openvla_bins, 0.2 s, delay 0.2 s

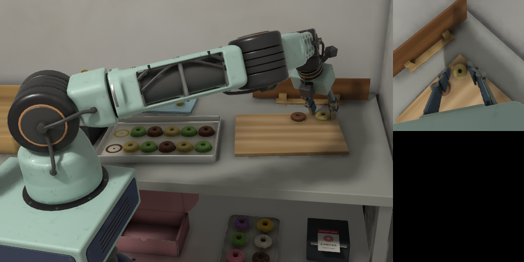R 357 -62 1336, 37 51 77, 80 25 -55, 52. Camera 664, -8 -87 -49

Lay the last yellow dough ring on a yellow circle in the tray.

128 128 128 128 128 128 69
